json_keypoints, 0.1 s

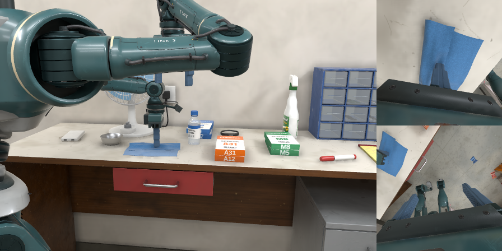R 380 -172 395, 0 0 -100, 0 -100 0, 110. L 540 86 131, 0 -1 -100, -73 -68 1, 0. Base. Camera -247 -827 469, 71 67 -22, 69 -72 1
{"right": {"points": [379.6, -171.5, 514.6, 379.6, -106.6, 394.6, 379.6, -236.6, 394.7]}, "left": {"points": [540.4, 87.3, 251.0, 533.0, 79.3, 131.0, 547.6, 93.0, 130.9]}, "base": [0.0, 0.0, 0.000]}

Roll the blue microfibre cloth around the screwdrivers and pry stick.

{"left": {"points": [553.8, 99.6, 251.0, 546.4, 91.6, 131.0, 561.3, 105.6, 130.9]}, "base": [0.1, -0.2, 0.000]}
